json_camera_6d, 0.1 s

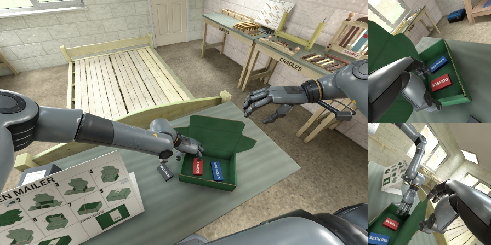R 240 -21 496, -41 56 72, -90 -39 -21, 60, tips 16 8 123, 27 85 125, 6 85 124, -16 85 121. L 20 157 673, -3 62 78, -99 7 -9, 70, tips 17 -3 124, 28 -90 125, 6 -90 125, -16 -90 121. Base. Head -15 48. Camera 1506, 0 -67 -74
{"right": {"position": [0.240, -0.021, 0.496], "rotation": [-0.160, 0.734, -0.661, -0.899, -0.385, -0.210], "gripper": 0.060, "thumb": [0.016, 0.008, 0.123], "index": [0.027, 0.085, 0.125], "middle": [0.006, 0.085, 0.124], "ring": [-0.016, 0.085, 0.121]}, "left": {"position": [0.020, 0.157, 0.673], "rotation": [0.109, 0.780, -0.616, -0.994, 0.069, -0.088], "gripper": 0.070, "thumb": [0.017, -0.003, 0.124], "index": [0.028, -0.090, 0.125], "middle": [0.006, -0.090, 0.125], "ring": [-0.016, -0.090, 0.121]}, "base": [0.000, 0.000, 0.000], "head": [-0.260, 0.840]}

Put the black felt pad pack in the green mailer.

{"right": {"position": [0.240, -0.021, 0.496], "rotation": [-0.160, 0.734, -0.660, -0.899, -0.385, -0.210], "gripper": 0.060, "thumb": [0.016, 0.008, 0.123], "index": [0.027, 0.085, 0.125], "middle": [0.006, 0.084, 0.124], "ring": [-0.016, 0.085, 0.121]}, "left": {"position": [-0.006, 0.160, 0.669], "rotation": [0.234, 0.776, -0.586, -0.972, 0.162, -0.172], "gripper": 0.071, "thumb": [0.017, -0.002, 0.123], "index": [0.027, -0.090, 0.125], "middle": [0.006, -0.091, 0.125], "ring": [-0.016, -0.090, 0.121]}, "base": [0.000, 0.000, 0.000], "head": [-0.259, 0.840]}
